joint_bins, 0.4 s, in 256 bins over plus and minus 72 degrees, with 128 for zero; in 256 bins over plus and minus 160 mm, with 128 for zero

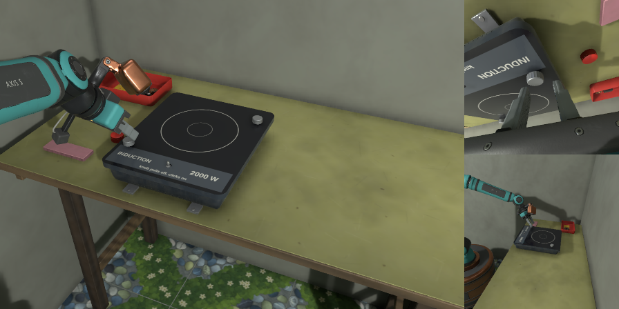R joints -41 -4 115 -28 41 47, 588 374 97, 58 10 -81, -19 98 -1, 35. Base. Camera 175 -365 639, 57 56 -59, 71 -70 1

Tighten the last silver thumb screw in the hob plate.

138 129 125 176 130 47 81 128 128 128
